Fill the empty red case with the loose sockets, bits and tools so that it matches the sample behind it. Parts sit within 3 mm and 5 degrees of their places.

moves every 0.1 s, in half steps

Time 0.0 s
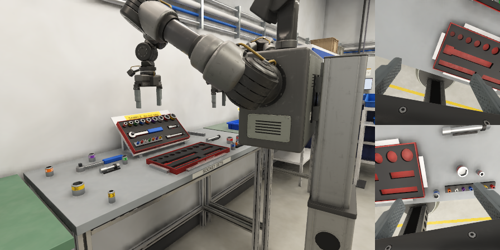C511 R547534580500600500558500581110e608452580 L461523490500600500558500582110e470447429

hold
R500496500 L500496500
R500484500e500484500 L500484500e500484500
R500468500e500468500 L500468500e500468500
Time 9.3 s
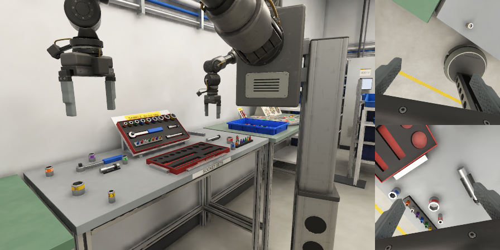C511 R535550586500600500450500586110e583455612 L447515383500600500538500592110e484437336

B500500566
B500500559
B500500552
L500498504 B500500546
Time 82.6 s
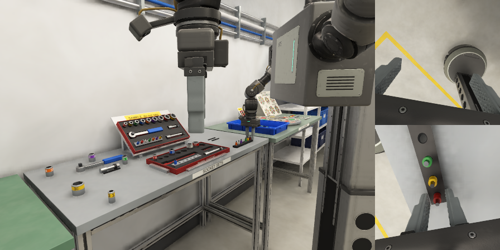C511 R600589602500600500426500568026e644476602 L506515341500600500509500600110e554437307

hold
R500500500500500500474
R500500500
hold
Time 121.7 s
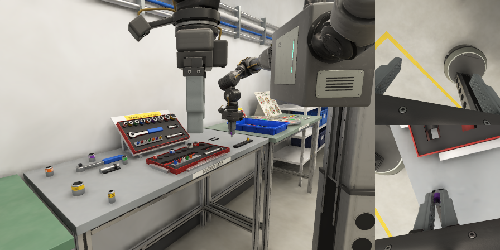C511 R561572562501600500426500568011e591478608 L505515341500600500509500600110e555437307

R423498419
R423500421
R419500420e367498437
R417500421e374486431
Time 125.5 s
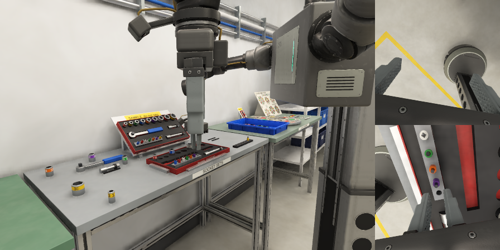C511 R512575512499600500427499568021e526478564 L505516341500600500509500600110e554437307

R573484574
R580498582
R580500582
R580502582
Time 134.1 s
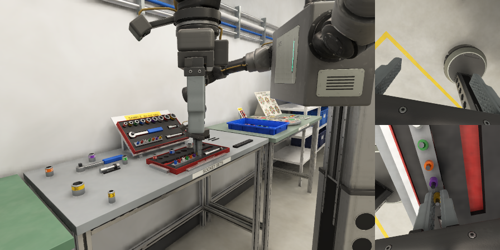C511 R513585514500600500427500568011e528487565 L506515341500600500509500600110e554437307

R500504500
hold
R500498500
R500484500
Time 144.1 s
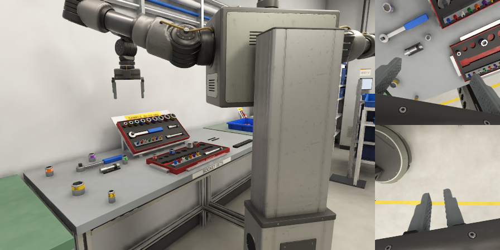C511 R654550542500600500549500587021e703462513 L435515512500600500599500515110e413437456

hold
hold
hold
B500500500 E507500
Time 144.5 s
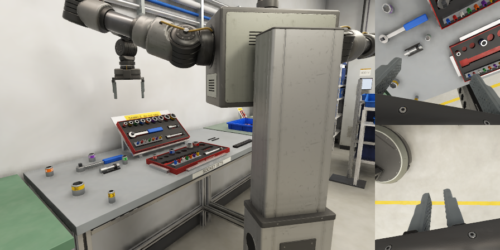C511 R654550542500600500549500587021e703462513 L435515512500600500599500515110e413437457

E526500
E556500
E588500
E616500
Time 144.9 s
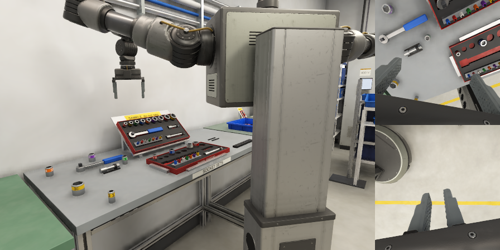C511 R654550542500600500549500587021e703462513 L435515513500600500599500515110e413437457

E637500
E648500
E649500
E638500
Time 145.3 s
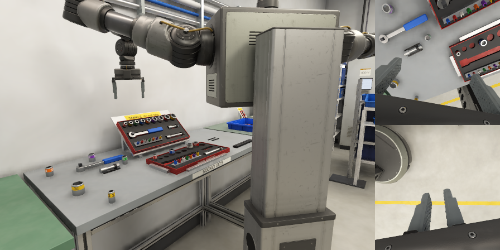C511 R654550542500600500549500587021e703462513 L435515512500600500599500515110e413437457

E619500
E591500
E556500
hold
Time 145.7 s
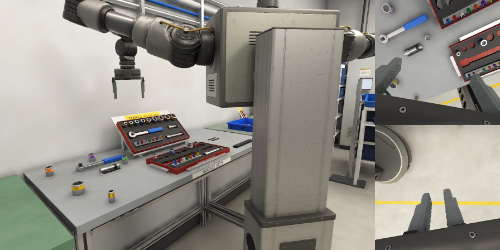C511 R654550542500600500549500587021e703462513 L435515512500600500599500515110e413437457

hold
hold
hold
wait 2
L493512498500506500460
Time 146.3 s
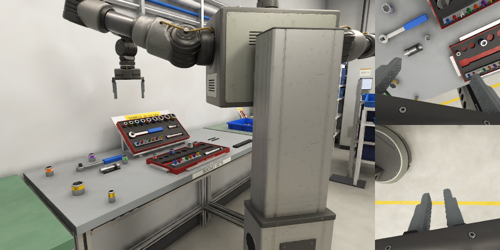C511 R654550542500600500549500587021e703462513 L435515512500600500599500515110e413437457

L484528498500512500460
L472550500500522500460
L460566499500530500460
L455578499500534500460
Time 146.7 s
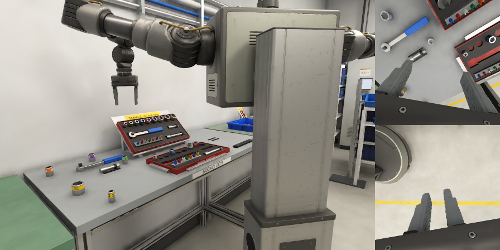C511 R654550542500600500549500587021e703462513 L430525512500600499600500500071e411442456

L455578499501534501473
L455578499501536501500e486552497
L456576498501536501500e487556498
L456578498500536500500e487554496
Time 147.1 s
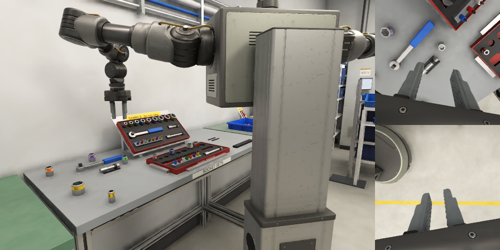C511 R654550542500600500549500587021e703462513 L421541512500600499597500475044e409453456

L455578499501536499500e492552500
L455576499501534501500e492552497
L453578498501536501500e496550504
L456578498501536501500e497546506
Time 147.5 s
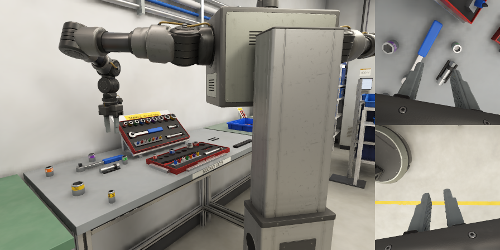C511 R654550542500600500549500587021e703462513 L411557512500600499587500452044e407463457

L458578499501534501500e498548507
L462580501501530499500e501550513
L467580501501526499500
L482564501501516501500
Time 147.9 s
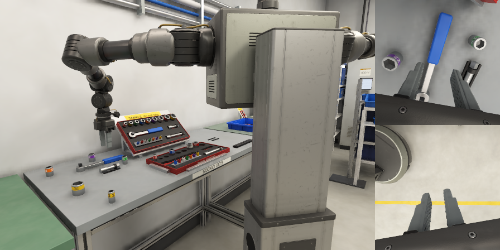C511 R654550542500600500549500587021e703463513 L403574511501600499575499433044e408473460

L492544500501508501500
L500520500
hold
hold
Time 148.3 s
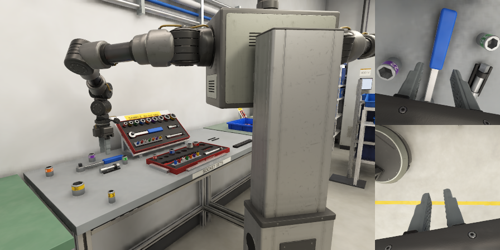C511 R654550542500600500549500587021e703463513 L402580512500600500572500431044e408475462

L500500500
hold
L500506500
L500514500
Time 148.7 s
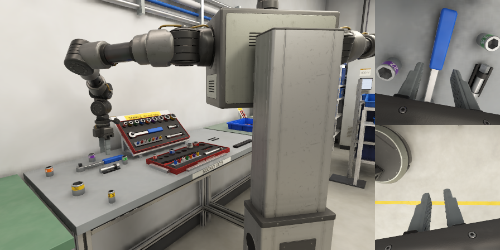C511 R654550542500600500549500587021e703463513 L402581511500600500572500431044e408475462

L500526500
L499540501
L499542501500498500500
L500534500
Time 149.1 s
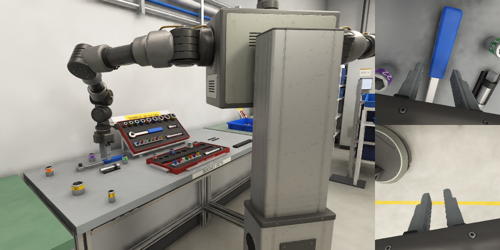C511 R654550542500600500549500587021e703463513 L402588512500600500573500431044e409479465

L499522499
hold
hold
hold
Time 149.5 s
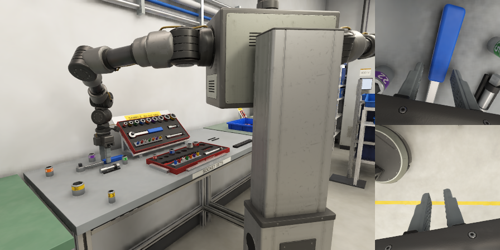C511 R654550542500600500549500587021e703463513 L402590512500600500573500431044e410480465

L500500500500500500470
hold
hold
hold
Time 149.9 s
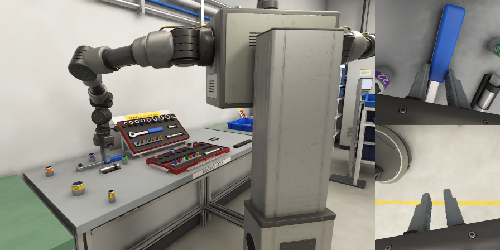C511 R654550542500600500549500587021e703463513 L402590512500600500573500431026e410480465

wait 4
L500484500
L501462499
L509432494
L520412483
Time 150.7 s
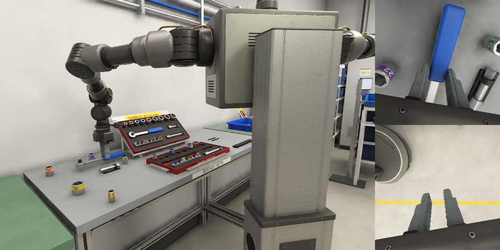C511 R654550542500600500549500587021e703463513 L402583511500600500573500432026e408477462

L546426461
L570456440e486482436
L590482438e491492448
L600494448e495498472
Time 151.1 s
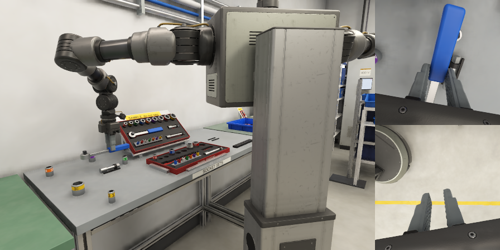C511 R654550542500600500549500587021e703462513 L415573501500600500573501432026e406473450

L608500468e500502503
L613498491e505502534
L616496513501500499500e514504567
L614498526e520502587
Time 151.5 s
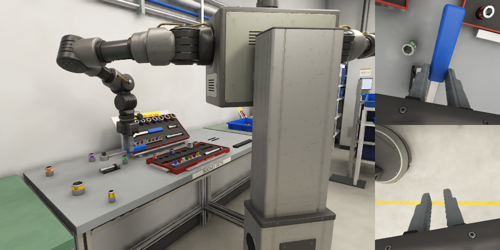C511 R654550542500600500549500587021e703462513 L437573498500600501573501432026e407473455

L611498534e527500602
L608498537e538502611
L608496540e546504614
L608496540500500497500e557502611
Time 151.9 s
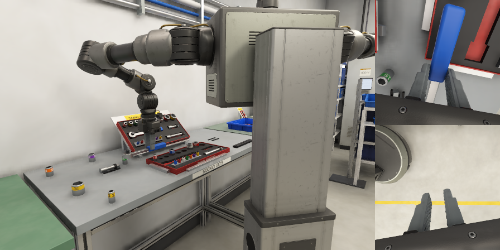C511 R654550542500600500549500587021e703462513 L460573506500600501573501432026e414474478

L608498540
L607498539
L607496539
L603500540501500499500
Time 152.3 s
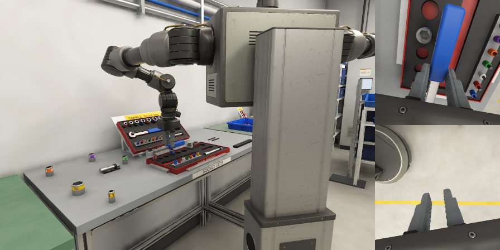C511 R654550542500600500549500587021e703462513 L482573514501600501573500432026e429476500

L587518533e578516572
L566536522
L535540513
L513536504
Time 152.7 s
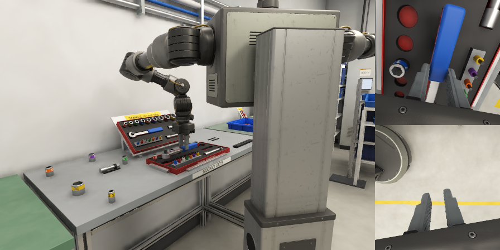C511 R655550542500600500549500587021e703462513 L496580520502600502573500432026e442481511

L500524500
L499512499
L499502499
hold
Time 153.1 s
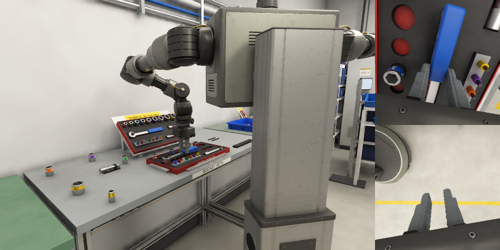C511 R654550542500600500549500587021e703462513 L496583520502600502573500432026e443484511

hold
L500498500
hold
hold
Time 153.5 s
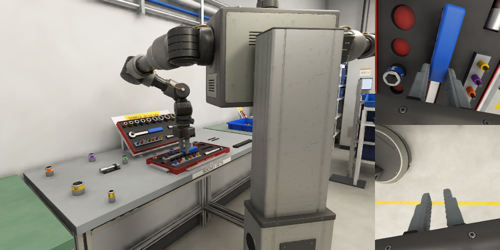C511 R654550542500600500549500587021e703462513 L496584520502600502573500432026e443484511

hold
L500498497500498503500
L500500497
L500502497501500501500
L499504499
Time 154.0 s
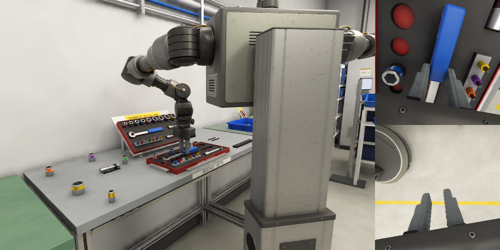C511 R654550542500600500549500587021e703462513 L497584519501600502574501433026e443485511

L497506497
L497504497
L499504496499500501500
L500504497497500503500
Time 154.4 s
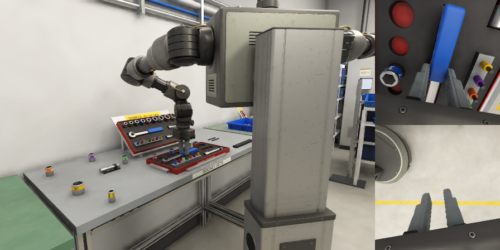C511 R654550542500600500549500587021e703462513 L496586519501600502574501433026e443486511

L501506499497500503500
L500508500
L500506500499500501500
hold
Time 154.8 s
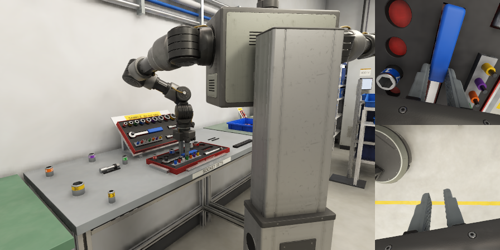C511 R654550542500600500549500587021e703462513 L496588519499600501574501433026e444487512

hold
hold
hold
L500500500500500500510
L500500500500500500508
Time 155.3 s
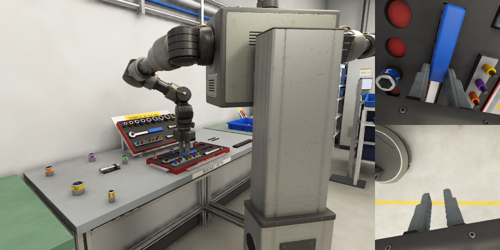C511 R654550542500600500549500587021e703462513 L496588519499600501574501433030e445488512

hold
hold
L500498500
L500484500
